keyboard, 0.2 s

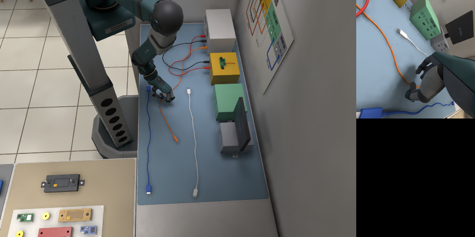R -61 1060 657, -11 96 -24, 91 0 -42, 16, tips 17 25 107, 17 69 108, 6 43 74. Base. Camera 1076, 1 88 47, 100 -1 0

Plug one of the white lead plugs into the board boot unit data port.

> d30 r13 w11 k2 q7 x1
